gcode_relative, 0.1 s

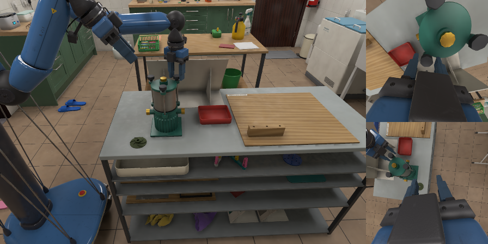R 569 -61 450, 54 17 -82, 30 -95 0, 49. L 698 195 262, 0 0 -100, -84 54 0, 43. Base. Camera 729 -718 682, -1 80 -59, 100 0 -1

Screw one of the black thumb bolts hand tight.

T2 G91 G1 X0.5 Y0.2 Z-0.6 A0.0 B0.0 C12.3 S43.3
